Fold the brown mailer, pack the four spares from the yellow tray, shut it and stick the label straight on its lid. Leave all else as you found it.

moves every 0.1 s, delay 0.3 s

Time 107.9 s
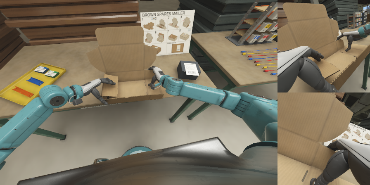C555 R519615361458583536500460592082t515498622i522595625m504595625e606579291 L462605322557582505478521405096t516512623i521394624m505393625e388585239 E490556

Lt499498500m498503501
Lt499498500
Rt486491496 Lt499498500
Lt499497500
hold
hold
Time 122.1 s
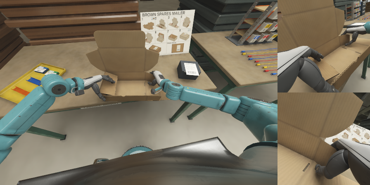C555 R520619358458583537500459591023t520531622i521568625m504571625e607581288 L460605327548588497473512404096t515510623i521394624m504394624e389583248 E490556

Ri500501501 Lt500498500
Lt500499499
Rt495490502
Lt500499500
Lt500504500
hold
Rm500500501 Lt500504500
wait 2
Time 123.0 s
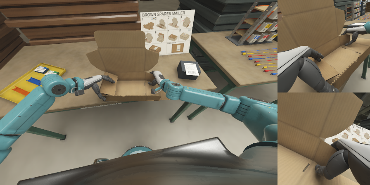C555 R520619358458583538500459591026t520530622i521571626m504572625e607581288 L460605327548588497473512404096t515512623i521394624m504394625e389583247 E490556

R500504501
R500499501t495489503
R500493501500501499500t495487503i500503500m500503500
R500490501500503500500t496492502i500502500m500502500 Lm498501500
R500491502500504500500t498490501i500508500m500507500
R500493503500504500500t499499500i500502500m500501500
R501495503501504500500t500494500i500506500m500505500e497499504 Lt499499500m499501500
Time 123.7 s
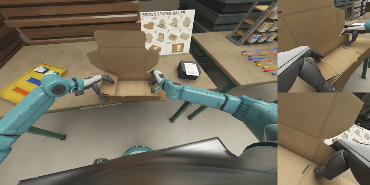C555 R520617358459583538501459591036t516522624i521572626m504573626e607581289 L460605327548588497473512404096t515513623i521394624m504393625e389582247 E490556

R501496502501504500500t500499500i500501500m500500499
R500496502500504500500t500494500i500506500m500506500 Lt499499500
R500496502500505500500t500499500i500501500m500501500 L500501500
R501496502500504500500t500494500i500506500m500506500
R503494502500504500500t500490500i500510500m500510500
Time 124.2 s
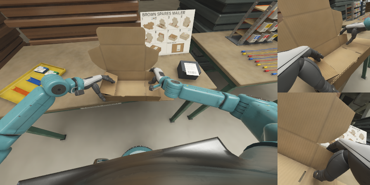C555 R520614359462583541508459591047t515515625i521578626m504578625e605581290 L460605327548588497473512404096t515512623i521394624m504393625e389582247 E490556

R512482502t500485500i500515500m500515500 Lt500501500
R520471499t500483500i500517500m500518500
R519472484t500483498i500514499m500517500 Lm500501500
R510480468499499499500e518487491 Lt501499500
R497490466497494499500i500505498e513489494 Lt501498501m500501501
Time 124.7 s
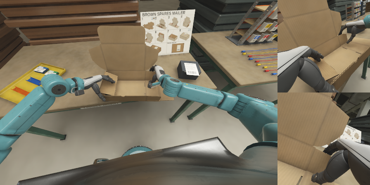C555 R524607360465583544514458590074t515502625i521592626m504592626e608578290 L460605327548588497473512404096t515513623i521394624m504393625e389583247 E490556

R488497474496488498500
R483502486494484498500 Lm500502501
R481504495493483498500
R480504499493483498500
R480504500494483498500
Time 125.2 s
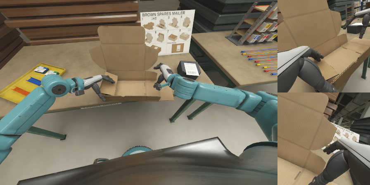C555 R524601346462585536502462593096t515489623i521602625m504606626e614573288 L460606327548588497473512404096t515512623i521394624m504393626e389583247 E490556

R480504500494483498500
R480504500493483498500 Lt499499500
R480504500493484498500 Lm499502500
R480504501494484498500
R480504501494483498500
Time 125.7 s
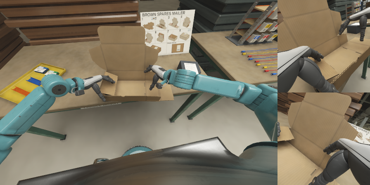C555 R513603344458590512471474592096t515488623i521602625m504606626e611568295 L460606327548588497473512404096t516513623i521394624m504393626e389583247 E490556

R480504500493483498500
R480505500493483498500e483488519
R480507500494484498500e480490519
R481513500495485498500
R484522499495487498500
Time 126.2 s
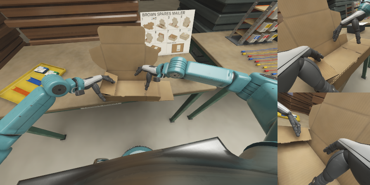C555 R503605344462592489443486581096t515488623i521602625m504606626e602563304 L460606327548588497473512404096t515512623i521394624m504394625e389583247 E490556

R491531499497492499500 Lt500500499m499502500
R497535499
R500528500 Lt500501500
R500519500500500500500
R501514499
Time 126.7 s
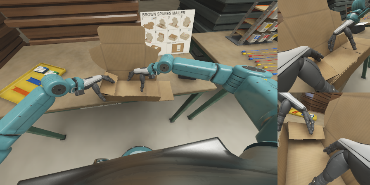C555 R496616343469591474427494568096t515488623i521602625m504606626e593566308 L460605327548588497473512404096t515511623i521394624m504394625e389583247 E490556

R501514498m499502500
Rm498503500
hold
Rt497503501m497504500
Rt496504501m496505500
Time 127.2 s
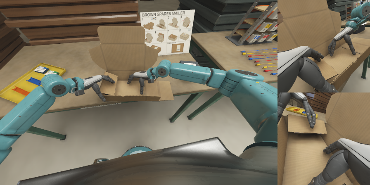C555 R495620344468591475427493568096t517486622i521602625m506604625e592567308 L460605327548588497473512404096t515513623i521394624m504394625e389583247 E490556

hold
Rt496504501 L499501503
Rt496504501m496506500 L495501510500504502500
Rt495505501m496506500 L491501517501507504500
Rm496506500 L492502515501505509500m499500501
Rm496505500 L497503508501501515500t498498501
L500504503501498518500t497497501m499499501
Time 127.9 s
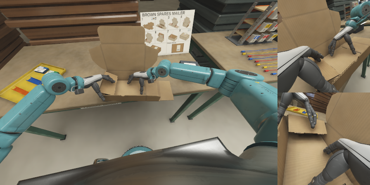C555 R495620344468591475427493568096t516487623i521602625m505606625e592567308 L458605330545589496468512406096t517514622i521394624m504395625e389581251 E490556

Rt495505501 L500504503501497519500m499499500
L500504503500497519500
Rt495505501 L500504504499497519500t498495501
Rm496503501 L500505504498496519500m497499499
Rt495506501 L499506503498496519500t499496501m496499500
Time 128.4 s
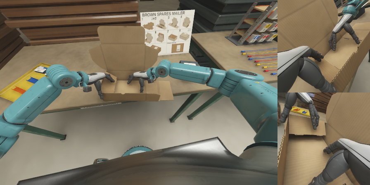C555 R495620344468591474427493568096t516487623i521602625m504607625e592567309 L457607331516599497467503406096t515514622i521394624m506394626e392579259 E490556

L498507503497495520500t500497501
Rm497502500 L497508504497495520500
L496510504494494520500t501497501
Rm498500500 L495513503491493520500m494500501
Rt494505500m498500500 L494516503490492520500t502497501
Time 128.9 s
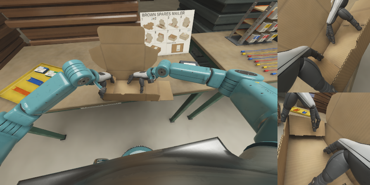C555 R495620344468591475427493568096t516488623i521602625m503608626e592567309 L457607332484599497472492404096t513512623i521394624m508394625e400577270 E490556

Rm498499500 L492519503489492520500m493500502e525493520
Rm498498500 L488520502489491517500m492500502
Rm498497500 L484520501489489514500m492500503
L484518501491491509500m491502504
Rt491501500m499495501 L486516499492493505500t502497500m492505505
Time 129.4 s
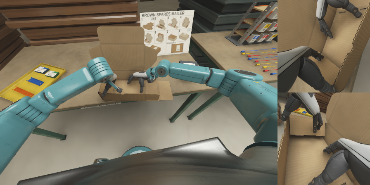C555 R494620344468591474427494568096t517491623i521602625m503610625e591567309 L458608333456589488483479404096t515512623i521394624m507391623e411573281 E490556

Rt489500500m499494501 L488514499m493507505
Rt488500499m499493501 Lm495509504
Lt502496501m497510504
Rt486498498m499494501 Lt501495501m498511503
Rt489497498 Lm499512503
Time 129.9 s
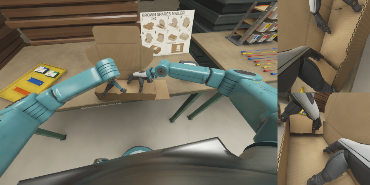C555 R494620344468591473427494568094t520496625i521602625m503609625e591567309 L456609332450585484488475404096t516511623i521394624m499388625e414573282 E490556

Rt490497498m498493502 Lt502496501m500512503
Rt490498499m498492502 Lm501513503
Rt488498498
Lm502514503
Rm499492502 Lm502515502
Rt490498499m499491502 Lm503515502
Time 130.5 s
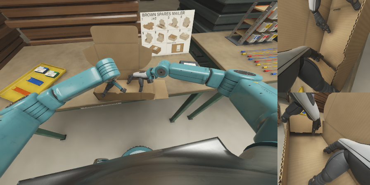C555 R494620344467591474427493568094t517496624i521602625m504608625e592568309 L456609332450585483489474404096t516509623i521394624m500390625e414573282 E490556

Rt491498499 Lt501497501m503516502
Rt492498499 Lm503514502
Rm498491502
Rt493498498m498490502
Rt495498499
L494509499t501496501
Lm499508503
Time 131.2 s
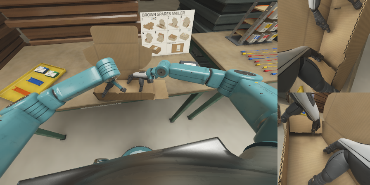C555 R494620344467591474427493568094t517496624i521602625m505608625e592568308 L456610332450585481490473404096t516510623i521394624m505397625e415573282 E490556

Rm497490501 Lm499507503
hold
Rm497489501 Lm498506502
Lm498505502
Lm498504502
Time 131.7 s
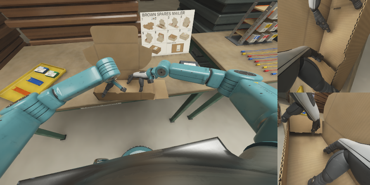C555 R494620344467591475427492567094t518496624i521602625m504606625e592568308 L456610332450585481490473404096t516509623i521394624m505397626e415573282 E490556

Lt501497501
Lm498503501
hold
Rm497491502 Lm497502501
Lm497501501
hold
Lm497501501
Lm497500501
hold
Rm498491502
Lm498499501
Rt494498499
hold
Lm498498500
hold
hold
Rm498492501 Lt502498500m497498501
Lm497497501
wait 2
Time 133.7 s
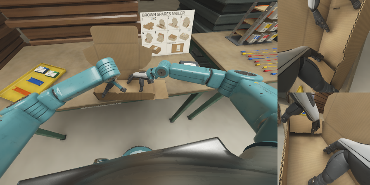C555 R494620344467591475427492568093t518496623i521602625m504606626e592568308 L456610332450584481490472404096t515509623i521394624m504395625e415573283 E490556

hold
Lm498496501
hold
Rt493498499
hold
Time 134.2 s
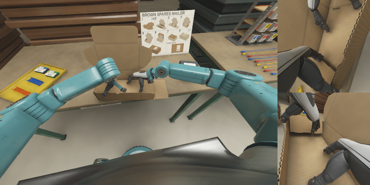C555 R494620344467591475427492568094t518496623i521603625m504606625e592568308 L456610332450585481490473404096t516509623i521394624m504395626e415573283 E490556

Lm498495500
hold
hold
hold
Lm498494500
Rm498492501
hold
Lt500498500
hold
Lm498493500
hold
hold
hold
hold
Rt493499500
Lm498492499
hold
Rm498492502
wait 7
Rt492498499
hold
Rm498492501
hold
hold
hold
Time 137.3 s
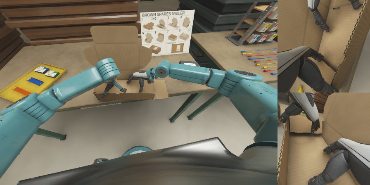C555 R494620344467591475427492568094t518496624i521604625m504606625e592568309 L456610332450584481490473404096t516508622i521394624m504393626e415573283 E490556

hold
hold
hold
Lm499492500
hold
hold
hold
hold
Lm498493499
hold
hold
hold
hold
Lm497494499
hold
hold
Lm497495500
hold
hold
hold
hold
hold
Lm497496500
hold
hold
hold
Lm497496501
Rm499492502
hold
Lm497496500
hold
Lm498497500
hold
hold
hold
hold
Rm498492501
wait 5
Lm498498500
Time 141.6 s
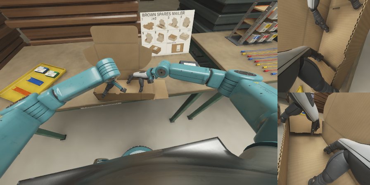C555 R494620344467591475427492568094t518496624i521604625m504606625e592568308 L456610332450584481490472404096t516508622i521394624m504393625e415573282 E490556

hold
hold
hold
hold
hold
hold
hold
hold
hold
hold
hold
Lm497499501
hold
hold
hold
hold
hold
hold
Rm498493501
hold
hold
hold
hold
Rm498493502
hold
hold
hold
hold
hold
Lm498499501
hold
hold
hold
Rm497493501
hold
hold
hold
hold
Lt500499500m498500501
hold
hold
Rm498493501
hold
hold
hold
hold
hold
hold
hold
hold
hold
hold
Rm499492502
hold
hold
hold
Lm497499501
hold
hold
hold
hold
hold
Lm498499501
hold
hold
hold
Rm498493501
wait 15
Lm498499500
hold
hold
L493505501499496498500
L493502502503494494500m498499501
Rm497492502 L493500502506492492500
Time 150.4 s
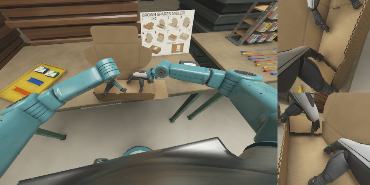C555 R494620344467591475427492568094t518496624i521604625m504606625e592568308 L456610332450584481490472404096t516508622i521394624m504393625e415573282 E490556

L493498502507492491500
Rm497493502 L494496503508492490500m496500501
L495496503508493490500m496501500
L496496501509494490500m496502500
L497497498509496490500m497502500
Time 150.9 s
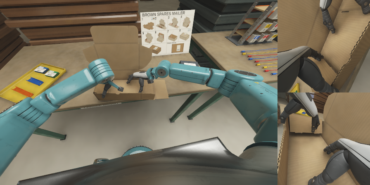C555 R494620344467591475427492568094t517495624i521604625m504606625e592568308 L455609332465593487496485401096t516508622i521394624m505392625e409575278 E490556

Rm498494501 L499497497510497489500
L499498497510497489500
L499498497509497490500t499499500m500502500
L499499497508498490500t499499500
L500499498507498490500m501502500e487503484
